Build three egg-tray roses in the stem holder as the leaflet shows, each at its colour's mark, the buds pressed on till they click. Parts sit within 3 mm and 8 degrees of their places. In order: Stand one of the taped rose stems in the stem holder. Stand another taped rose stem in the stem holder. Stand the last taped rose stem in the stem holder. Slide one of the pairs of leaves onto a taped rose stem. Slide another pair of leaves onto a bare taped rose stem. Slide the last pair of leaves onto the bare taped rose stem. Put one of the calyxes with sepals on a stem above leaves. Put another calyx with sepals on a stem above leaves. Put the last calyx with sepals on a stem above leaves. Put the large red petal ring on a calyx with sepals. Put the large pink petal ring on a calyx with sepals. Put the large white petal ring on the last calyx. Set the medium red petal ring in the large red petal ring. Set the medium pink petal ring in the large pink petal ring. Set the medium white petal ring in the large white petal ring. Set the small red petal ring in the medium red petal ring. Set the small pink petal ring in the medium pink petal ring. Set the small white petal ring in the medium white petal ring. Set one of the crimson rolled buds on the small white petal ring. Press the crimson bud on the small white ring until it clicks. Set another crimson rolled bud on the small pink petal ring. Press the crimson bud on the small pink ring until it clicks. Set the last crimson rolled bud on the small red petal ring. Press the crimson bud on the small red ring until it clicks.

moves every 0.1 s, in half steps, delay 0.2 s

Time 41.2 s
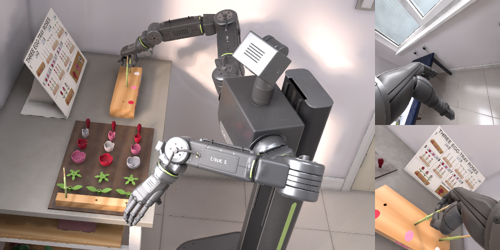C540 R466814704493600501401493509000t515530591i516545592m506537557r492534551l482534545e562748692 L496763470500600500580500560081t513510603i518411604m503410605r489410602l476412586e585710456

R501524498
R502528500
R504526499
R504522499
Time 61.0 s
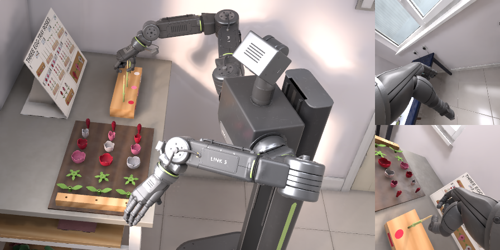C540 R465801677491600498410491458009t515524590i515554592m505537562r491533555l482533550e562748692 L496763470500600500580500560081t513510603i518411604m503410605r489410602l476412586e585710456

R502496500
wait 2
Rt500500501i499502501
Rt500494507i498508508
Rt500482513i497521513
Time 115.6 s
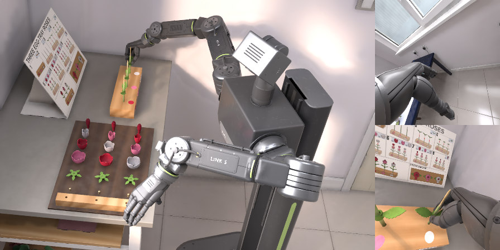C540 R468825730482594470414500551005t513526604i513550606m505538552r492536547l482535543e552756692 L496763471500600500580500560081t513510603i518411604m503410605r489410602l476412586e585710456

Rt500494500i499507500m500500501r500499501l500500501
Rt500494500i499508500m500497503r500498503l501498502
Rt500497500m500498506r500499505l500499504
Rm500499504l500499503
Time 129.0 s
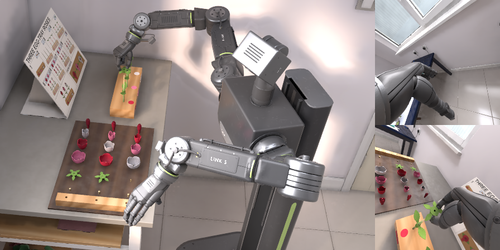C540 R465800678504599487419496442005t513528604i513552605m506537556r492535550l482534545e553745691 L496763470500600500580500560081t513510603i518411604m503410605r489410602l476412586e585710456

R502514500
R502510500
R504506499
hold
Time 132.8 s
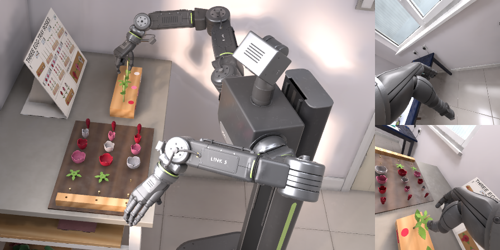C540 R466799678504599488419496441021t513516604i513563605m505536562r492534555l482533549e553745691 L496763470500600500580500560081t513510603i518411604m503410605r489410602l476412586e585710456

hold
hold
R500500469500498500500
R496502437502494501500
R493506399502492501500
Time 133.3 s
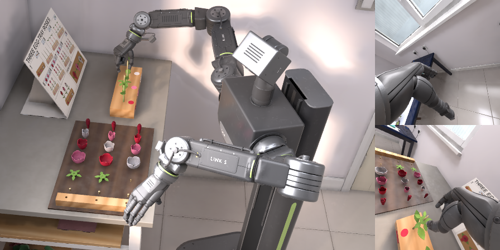C540 R465798678505599487419496441021t513516604i513563605m505536562r492534555l482533549e553745691 L496763470500600500580500560081t513510603i518411604m503410605r489410602l476412586e585710456

R491512376503490503500
R492520362503488503500
R491530360505488503500
R491540360505488503500
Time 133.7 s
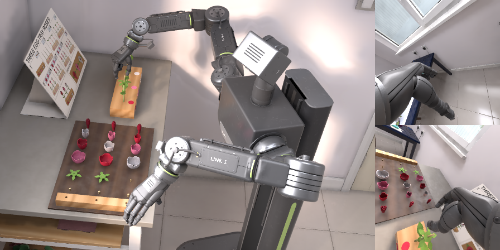C540 R464800665505599489421497438021t513516604i513563605m505536562r492534555l482533549e552745691 L496763470500600500580500560081t513510603i518411604m503410605r489410602l476412586e585710456

R492546362503488503500
R490550364503488503500
R491552366503488503500
R491554366503488503500
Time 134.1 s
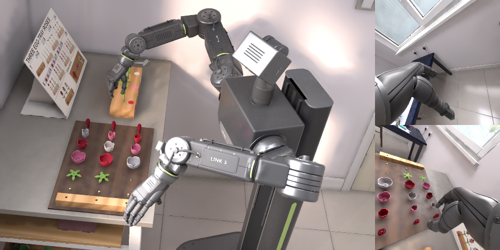C540 R462806642504600492426498433021t513516604i513563605m505536562r492534555l482533549e543749690 L496763470500600500580500560081t513510603i518411604m503410605r489410602l476412586e585710456

R493556366503488503500
R493554366503490505500
R493554366503490505500
R491554366503490505500
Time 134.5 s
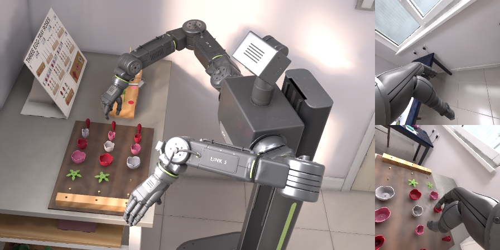C540 R460815621504600495431499428021t513516604i513563605m505536562r492534555l482533549e530761687 L496763470500600500580500560081t513510603i518411604m503410605r489410602l476412586e585710456

R491554366503488503500
R491554366505488503500
R492554370505488503500
R494548386503490503500
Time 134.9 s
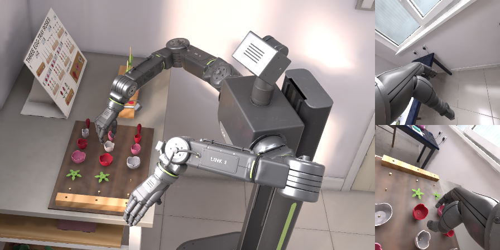C540 R457824599502600497435499424021t513516604i513563605m505536562r492534555l482533549e517777677 L496763470500600500580500560081t513510603i518411604m503410605r489410602l476412586e585710456

R496538410503492503500
R498524445
hold
R500504494500500502500
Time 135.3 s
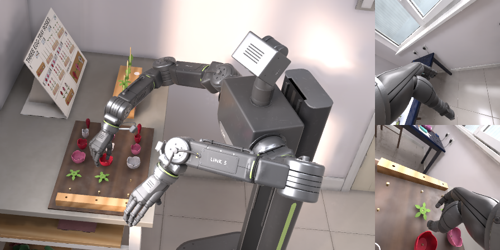C540 R456832579501600499440500420021t513516604i513563605m505536562r492534555l482533549e507789663 L496763470500600500580500560081t513510603i518411604m503410605r489410602l476412586e585710456

R502500500
hold
hold
R500516502
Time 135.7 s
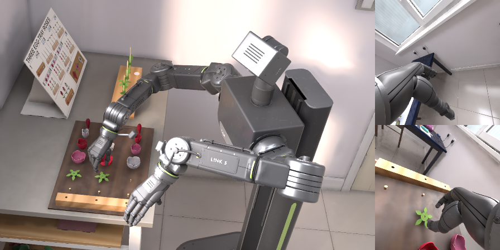C540 R455834576500600500441500419021t513516604i513563605m505536562r492534555l482533549e505791660 L496763470500600500580500560081t513510603i518411604m503410605r489410602l476412586e585710456

R500534502
R500548502
R500550502
R500544502e503510495
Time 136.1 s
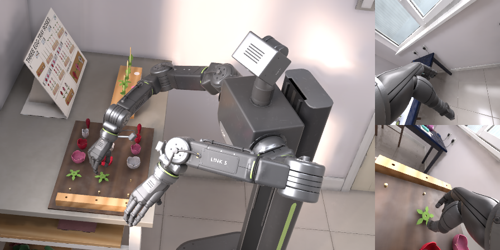C540 R455837576500600500441500419021t513516604i513563605m505536562r492534555l482533549e506791660 L496763470500600500580500560081t513510603i518411604m503410605r489410602l476412586e585710456

R502534501
R502520500
R502510500
hold
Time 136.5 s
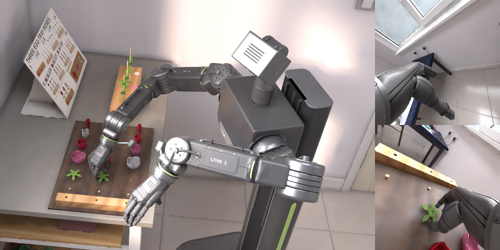C540 R455844576500600500441500419021t513516604i513563605m505536562r492534555l482533549e506794659 L496763470500600500580500560081t513510603i518411604m503410605r489410602l476412586e585710456

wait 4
R500498502
hold
hold
hold
Rt500502500i500498500
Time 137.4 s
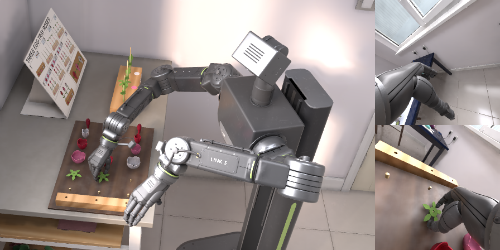C540 R455845576500600500441500419021t513516604i513563605m505536562r492534555l482533549e507794659 L496763470500600500580500560081t513510603i518411604m503410605r489410602l476412586e585710456

Rt500504500i500496500
R502498501
Rt499503500i499496500
Rt499503500i499496500
Ri500496500
Rt500503500i500495500
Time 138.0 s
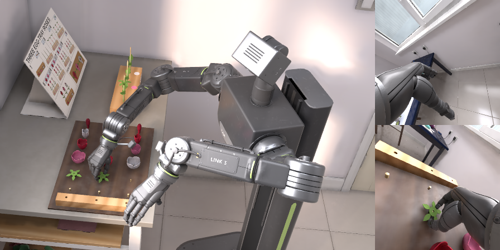C540 R455845576500600500441500419016t513519604i513559605m505536562r492534555l482533549e507794659 L496763470500600500580500560081t513510603i518411604m503410605r489410602l476412586e585710456

Rt500503500i500495500
Rt501500500i500499500
Rt501504499i501495498m500500499r500500499l501500499
R500496502m500500498r500500497l501500498
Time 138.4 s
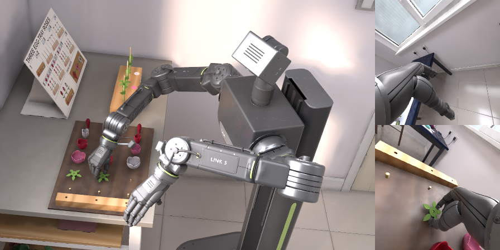C540 R455845576500600500441500419012t512521604i513556606m505536562r492534555l482533549e507794659 L496763470500600500580500560081t513510603i518411604m503410605r489410602l476412586e585710456

R500482502t500505499m500500497
R500466502i500497500l500500498
R501452504500508500500m500500498r500501498l500501499
R503444514498516500500m500501498l500501499
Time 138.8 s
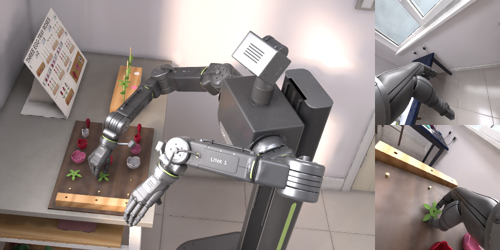C540 R455845576500600500441500419010t513522604i513553604m505536560r492534553l482533548e507794659 L496763470500600500580500560081t513510603i518411604m503410605r489410602l476412586e585710456

R505438546498526500500
R510434582498532500500
R511432611498540499500t500505500i500495499l500500499
R513432625498544499500t501506499i501494498m500500499r499501499
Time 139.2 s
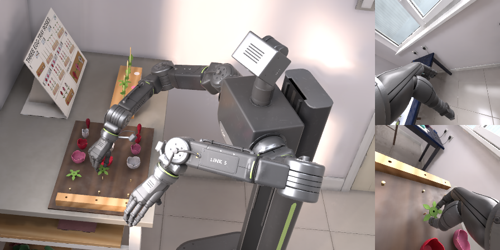C540 R455836578500600499435499424010t513523604i513553605m505537557r492534551l482534546e507790662 L496763470500600500580500560081t513510603i518411604m503410605r489410602l476412586e585710456

R512432629498546499500t501507499i501493498m500500498r499501498l500500498
R512434631498546499500t501508498i501493498m500500498
R512432629498546499500t501508498i501493498m500500498r500501498l500501498
R514432630498546499500m500500498r500501498
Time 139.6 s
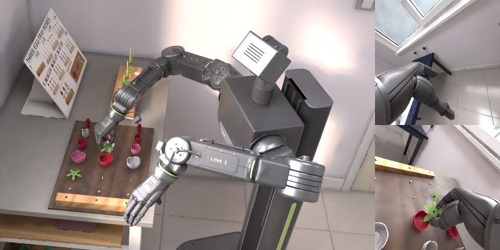C540 R457825597500600497419498441007t513524604i513551604m505537556r491535550l482534545e516780676 L496763470500600500580500560081t513510603i518411604m503410605r489410602l476412586e585710456

R514432630498548499500t500509498i501492498
R514434630498548499500m500501498
R514432629498548499500
R512432629498546499500i502491497r500500499e587406517
